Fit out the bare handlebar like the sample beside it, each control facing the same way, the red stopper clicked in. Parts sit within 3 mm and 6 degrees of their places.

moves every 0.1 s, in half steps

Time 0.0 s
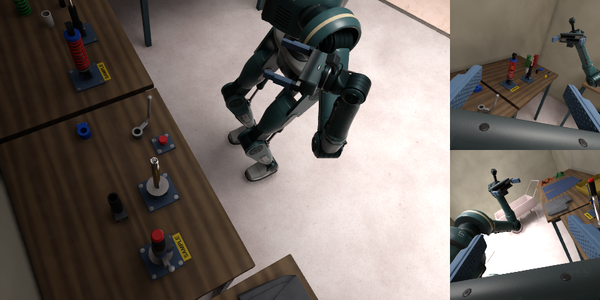C562 R481690500551507414416524452110e493738582 L551689414411507545545499589110e608760392

hold
B501501501
B502505504
B504510508
B505516512
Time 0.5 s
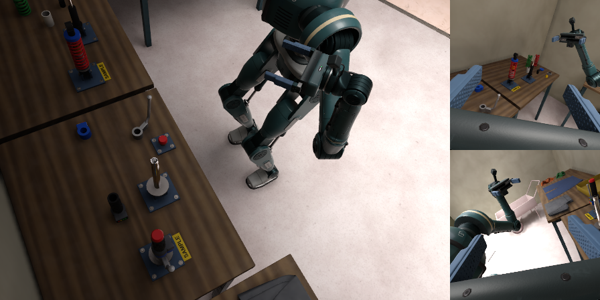C562 R481690498552507415416524451110e492738579 L552689412410507544544499590110e609760390

B507520516
B509524519
B510528522
B511532525
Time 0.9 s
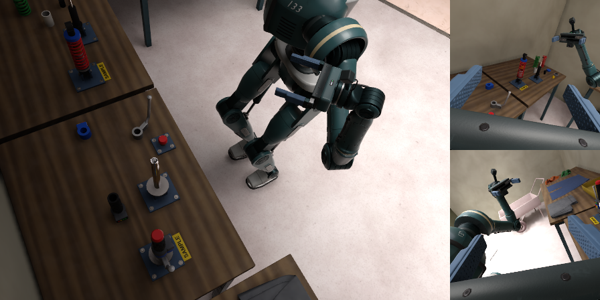C562 R482690481556507417419524447110e489738563 L557689399408507539539499592110e616760381

B512535527
B513537529
B514538530
B514539531
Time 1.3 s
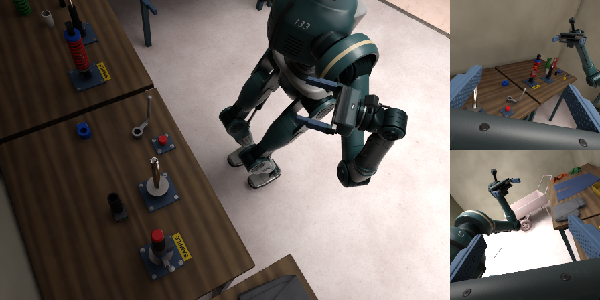C562 R485690455563507423424524440110e486738538 L568689380405507531531499595110e627760366

B513538530
B513538530
B513536528
B512534526
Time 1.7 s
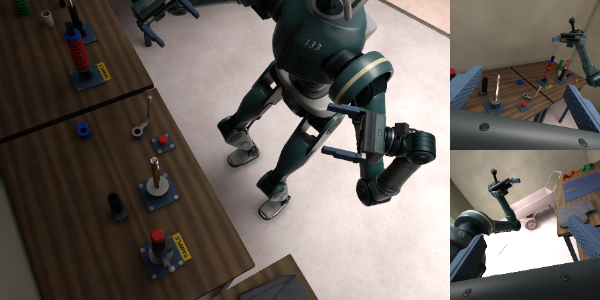C562 R491690429569507428429524434110e484738511 L580689361403507523523499597110e640760353

B511531524
B510528523
B508524519
B507520516
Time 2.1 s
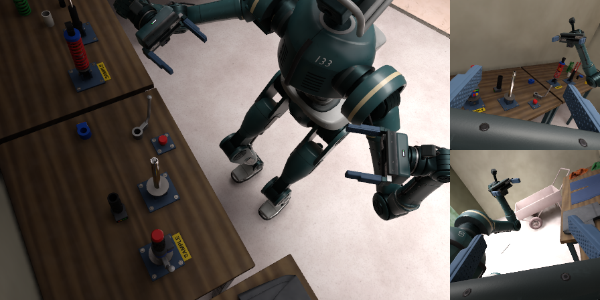C562 R497690409574507433434524429110e485738491 L590689347402507516516499599110e651760344

B505515512
B504509508
B502505504
hold
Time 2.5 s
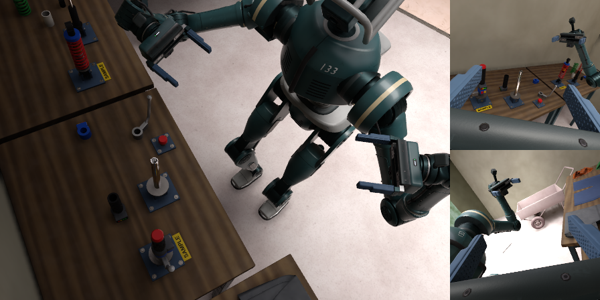C562 R500690402576507435436524428110e486738483 L595689343401507514514499599110e655760340

hold
hold
R500504500 L500504500
R500514500e500514500 L500514500e500514500
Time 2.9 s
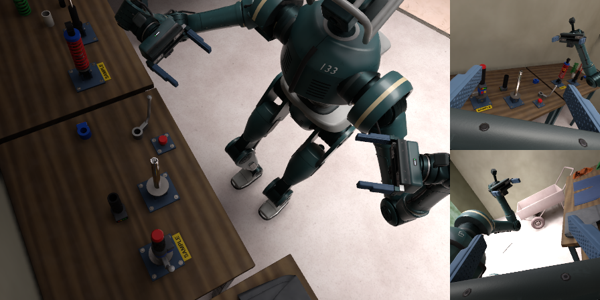C562 R500690402576507435436524428110e486738483 L595689343401507514514499599110e655760340

R500526500e499526498 L500526500e501526497
R500536500e499538498 L500536500e501536497
R500544500e500544500 L500544500e499544503
R500556500e503550503 L500554500e495554510
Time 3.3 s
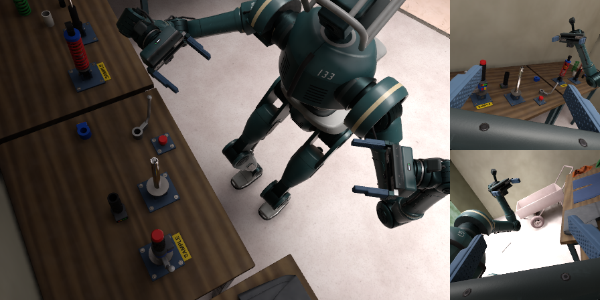C562 R500697402576507435435524428110e486746483 L595696343401507514514499599110e655767341

R500548500e501544504 L500548500e497548505
R500544500e501542502 L500546500e499546503
R500542500e500542500 L500542500e500542500
R500542500e499542498 L499540498e502540499
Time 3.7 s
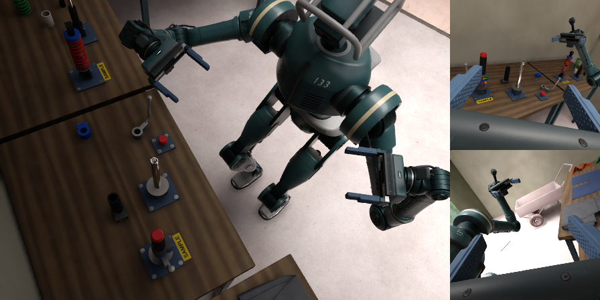C562 R500708402576507435435524428110e486755484 L595707343401507514514499599110e654778342

R500540500e499540498 L500540500e502540499
R500538500e499540498 L500540500e501540497
R500540500e500540500 L500542500e499542498
R500542500e500542500 L500542500e500542500
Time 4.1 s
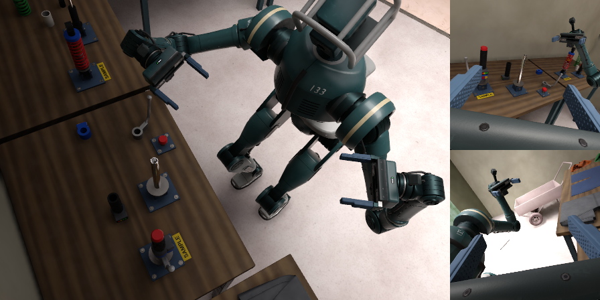C562 R500716402576507435436524428110e486764484 L595715343401507514514499599110e655786341

R500542500e500542500 L500542500e500542500
R500540500e500540500 L500540500e501540497
R500542500e500542500 L500542500e501542497
R500542500e500542500 L500542500e500542500
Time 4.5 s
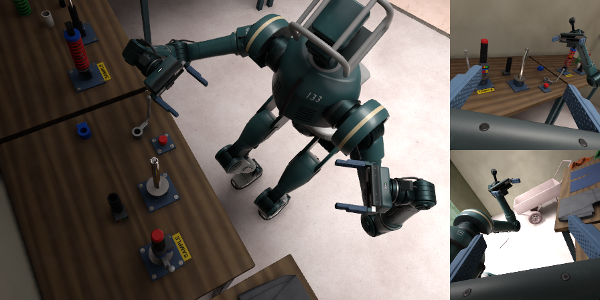C562 R500725402576507435436524428110e486773484 L595724343401507514514499599110e655795341

R500544500e500542500 L500542500e500542500
R500540500e499540498 L500540500e501540497
R500534500e497538497 L500534500e504534492
R500522500e496528495 L500524500e506524492
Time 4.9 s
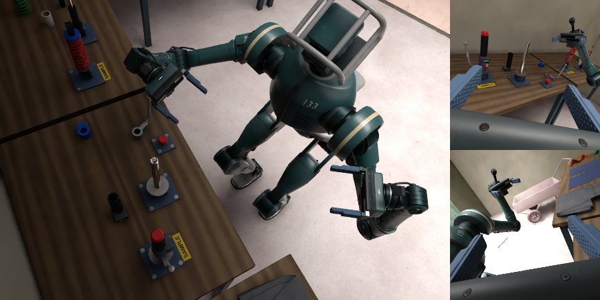C562 R500733402576507435436524428110e486782484 L595732343401507514514499599110e655803341

R500510500
hold
R500502500
hold
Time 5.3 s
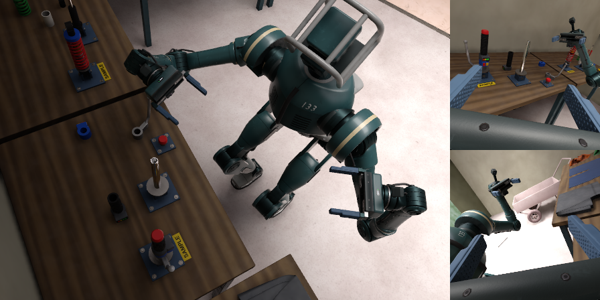C562 R500734402576507435436524428110e486783483 L595734343401507514514499599110e656804340

hold
R494508513
R486518528501500502494
R473534547500498506500
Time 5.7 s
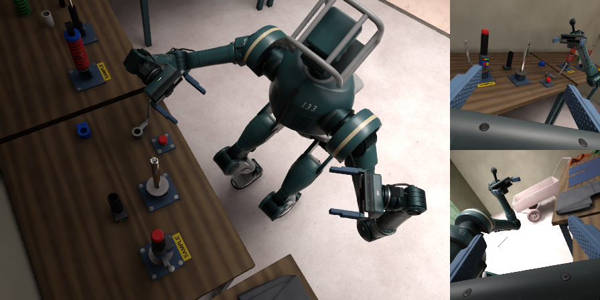C562 R499736404576508435435524428108e486784486 L595734343401507514514499599110e656805340

R462548558501498515472
R448558565504496524500
R437558566504494532462
R430556565503494535500
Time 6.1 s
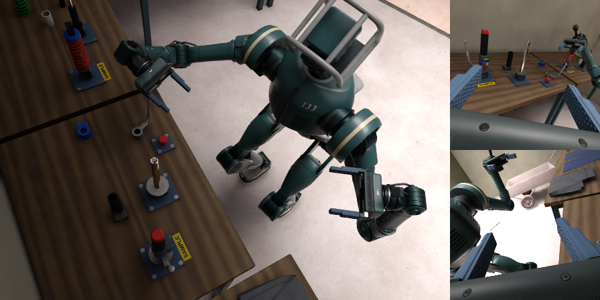C562 R488747418575520437434515426077e487784494 L595734343401507514514499599110e656805340

R424554564502494537473e493462538
R422550563503494537500e492444547
R418546564503494535500e491436543
R417544563502494533500e494438533
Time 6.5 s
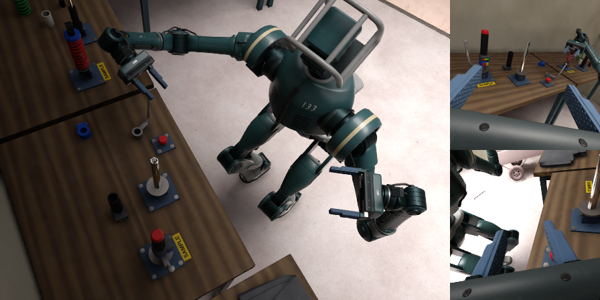C562 R472758431570540441436499423050e485774503 L595734343401507514514499599110e656805340

R419544562502494531500e497448522
R424542558501496529500e498448520
R434540551500496525500e500448519
R452532541500498519500e499458515
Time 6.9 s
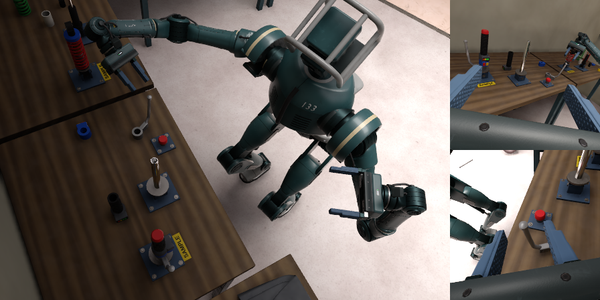C562 R456767444563554444440487421050e485762507 L595734343401507514514499599110e655805340

R471524526502500512500e501480508
R485514513502500506500e498492501
hold
hold
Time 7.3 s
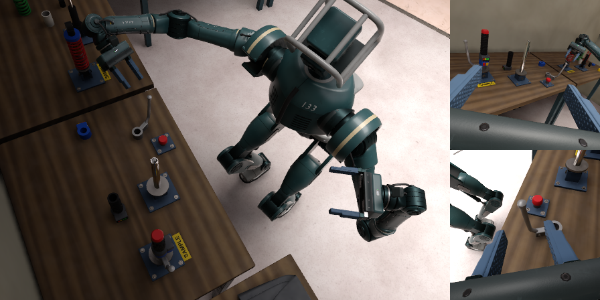C562 R452770448560557444441485421050e485759508 L595734343401507514514499599110e655805340

hold
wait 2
R501502497
hold
hold
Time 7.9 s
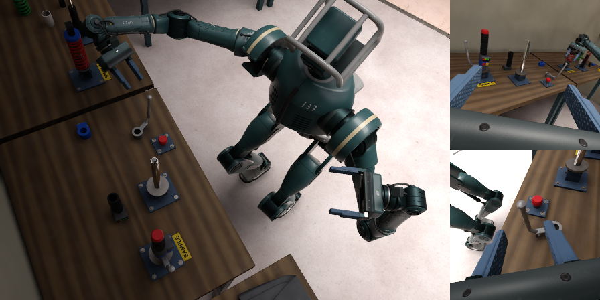C562 R452770447560558444441485421050e485760508 L595734343401507514514499599110e655805340

R500500500
hold
R501502497500500500495
R510512491
R519526481500500500489
R529540472
